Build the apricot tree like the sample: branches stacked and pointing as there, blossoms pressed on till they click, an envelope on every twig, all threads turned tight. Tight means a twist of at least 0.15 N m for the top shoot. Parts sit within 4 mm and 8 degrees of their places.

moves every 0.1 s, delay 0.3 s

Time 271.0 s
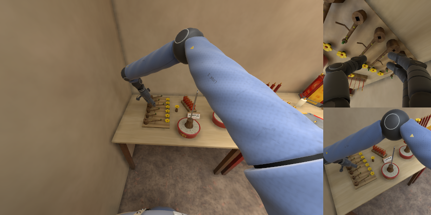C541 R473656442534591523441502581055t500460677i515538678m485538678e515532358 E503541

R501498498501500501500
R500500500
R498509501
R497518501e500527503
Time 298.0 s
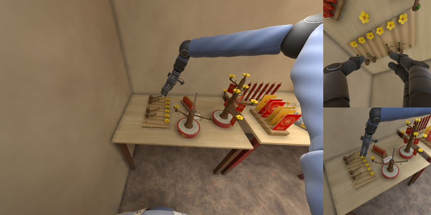C541 R506626439470594518447499415065t500455677i515543678m485543678e609519351 E503541

R466531540502491501500
R467531540503492501500
R467531540503492501500
R467531540503492501500
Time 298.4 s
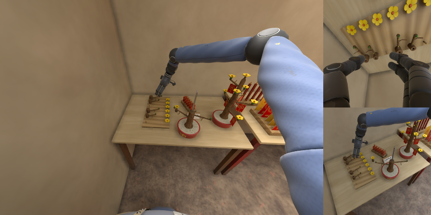C541 R494638455467593515457499410065t500455677i515543678m485543678e594526358 E503541

R468530538503493501500
R472526533503494501500
R475523530502494500500e426540500
R482516521502496500500e441533497
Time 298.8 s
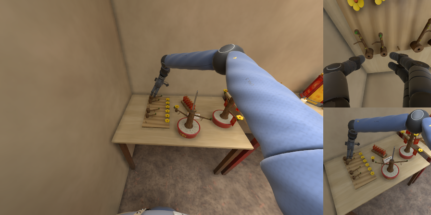C541 R479652474463592511470500404065t500455677i515543678m485543678e561543366 E503541

R491506509
hold
hold
R500499498501500500500
